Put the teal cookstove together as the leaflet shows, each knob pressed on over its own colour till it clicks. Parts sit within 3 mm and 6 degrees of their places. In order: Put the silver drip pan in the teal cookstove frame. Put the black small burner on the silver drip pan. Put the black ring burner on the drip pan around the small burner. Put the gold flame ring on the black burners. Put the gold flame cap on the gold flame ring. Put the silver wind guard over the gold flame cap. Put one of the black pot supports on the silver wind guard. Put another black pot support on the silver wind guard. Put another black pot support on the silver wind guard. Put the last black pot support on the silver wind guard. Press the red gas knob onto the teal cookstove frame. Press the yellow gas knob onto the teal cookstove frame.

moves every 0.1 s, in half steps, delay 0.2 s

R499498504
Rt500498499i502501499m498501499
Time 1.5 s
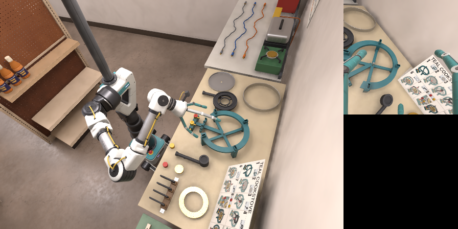C555 R511720383576564490496489401175t500404700i583548700m417548700e413708322

Rt500490495i509505495m491505495
Rt500480489i517510489m483510489
Rt500477486i520512485m480512485
Rt500483489i516509488m484509488
hold
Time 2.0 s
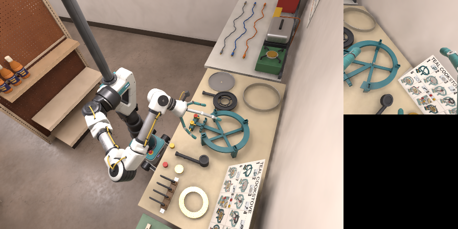C555 R511720384576564490496489401175t500384689i599557689m401557689e413708322

Rt500497498i503502497m497502497
hold
hold
R498494502
R498486502e491486498
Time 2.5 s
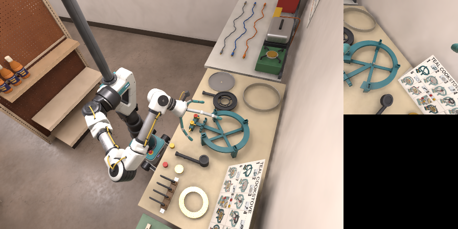C555 R511720384576564490496489401175t500375683i607562682m393562682e413708322

R498472502e487470497
R499458504e484454500
R497446505e484446502
R499436504e484436502
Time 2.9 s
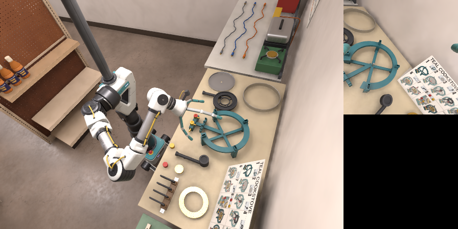C555 R511717383576564490496489401175t500375683i607562682m393562682e412704322

R499434504e484436502
R498434502e484436500
R499438504e486440501
R500442502e485442499
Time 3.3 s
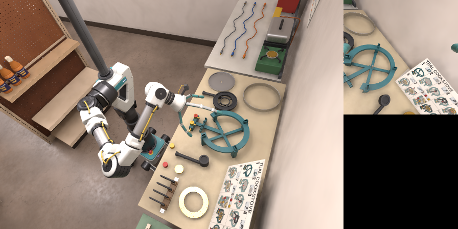C555 R511706384576564490496489401175t500375683i607562682m393562682e410693323

R500446502e488444501
R500446502e487446499
R500444502e488444501
R501442504e489444498
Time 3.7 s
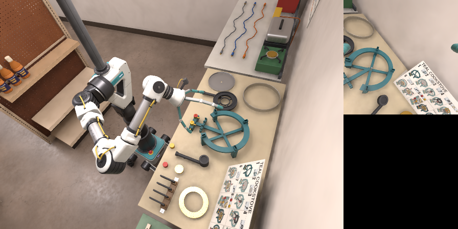C555 R511697384576564490496489401175t500375683i607562682m393562682e409683324

R499442504e489442498
R499440504e490440500
R498440502e491442496
R500440502e491440496
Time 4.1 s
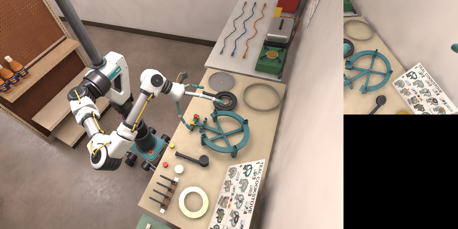C555 R511688384576564490496489401175t500375683i607562682m393562682e408673324

R501442504e491442496
R501440504e493442497
R499438504e493440497
R499440504e493442495
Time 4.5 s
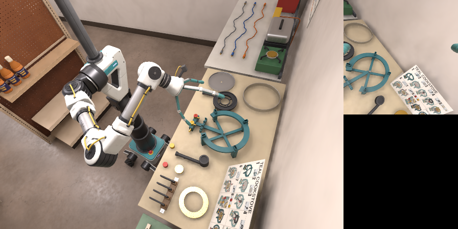C555 R512678383576564490496489401175t500375683i607562682m393562682e407662324

R499444504e493444495
R498454502e490450494
R499466504e493464495
hold
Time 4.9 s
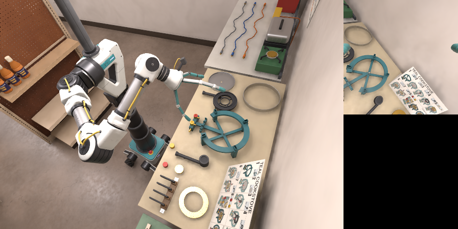C555 R511669383576564490496489401175t500375683i607562682m393562682e407652324

hold
hold
hold
hold
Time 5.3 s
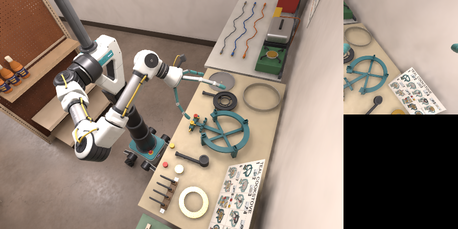C555 R511667383576564490496489401175t500375683i607562682m393562682e407650324

B500504500
B499513500
B498524500
B498534500
B498544500
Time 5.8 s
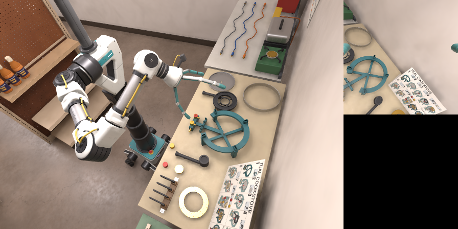C555 R512667385576564490496490401175t500375683i607562682m393562682e410650328

R507498515 B497552500
B496558500
B496562501
B496566501
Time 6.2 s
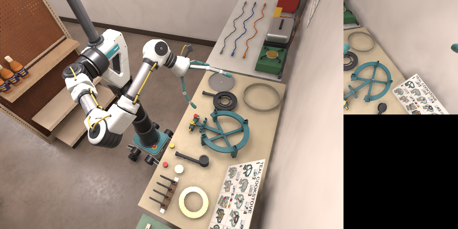C555 R523667403576564490496489401175t500375683i607562682m393562682e422649348

B495569500
B495571500
B496571500
B496569500
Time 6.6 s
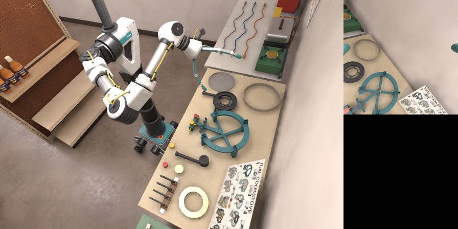C555 R537667428576564490496489401175t500375683i607562682m393562682e435650372

B496565500
B496559501
B496552501
B497545500
